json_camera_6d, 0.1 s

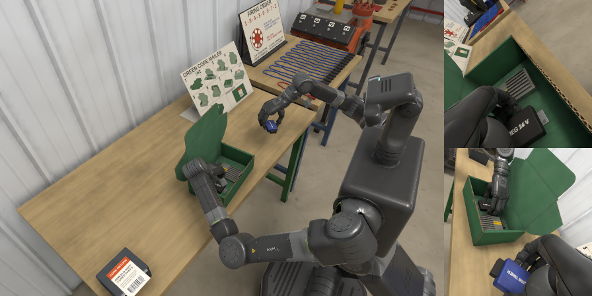R 207 -96 1285, -8 72 69, -97 11 -23, 38, tips 14 16 124, 20 69 126, 3 69 125, -13 69 122, -28 65 109. L -23 151 1229, 1 70 72, -51 62 -59, 61, tips 15 -11 125, 21 -84 126, 4 -89 125, -12 -84 122, -27 -85 110. Base. Camera 1796, 0 -71 -71
{"right": {"position": [0.207, -0.096, 1.285], "rotation": [0.244, 0.688, -0.684, -0.966, 0.112, -0.232], "gripper": 0.038, "thumb": [0.014, 0.016, 0.124], "index": [0.020, 0.069, 0.126], "middle": [0.003, 0.069, 0.125], "ring": [-0.013, 0.069, 0.122], "little": [-0.028, 0.065, 0.109]}, "left": {"position": [-0.023, 0.151, 1.229], "rotation": [0.860, 0.361, -0.361, -0.510, 0.621, -0.595], "gripper": 0.061, "thumb": [0.015, -0.011, 0.125], "index": [0.021, -0.084, 0.126], "middle": [0.004, -0.089, 0.125], "ring": [-0.012, -0.084, 0.122], "little": [-0.027, -0.085, 0.110]}, "base": [0.000, 0.000, 0.000]}

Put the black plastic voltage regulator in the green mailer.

{"right": {"position": [0.207, -0.097, 1.285], "rotation": [0.244, 0.688, -0.684, -0.966, 0.112, -0.232], "gripper": 0.024, "thumb": [0.016, 0.060, 0.108], "index": [0.020, 0.044, 0.117], "middle": [0.004, 0.056, 0.121], "ring": [-0.012, 0.062, 0.120], "little": [-0.028, 0.065, 0.109]}, "left": {"position": [-0.022, 0.136, 1.214], "rotation": [0.860, 0.362, -0.360, -0.510, 0.647, -0.567], "gripper": 0.059, "thumb": [0.016, -0.012, 0.125], "index": [0.021, -0.084, 0.125], "middle": [0.004, -0.088, 0.125], "ring": [-0.012, -0.084, 0.122], "little": [-0.028, -0.087, 0.110]}, "base": [0.000, 0.000, 0.000]}
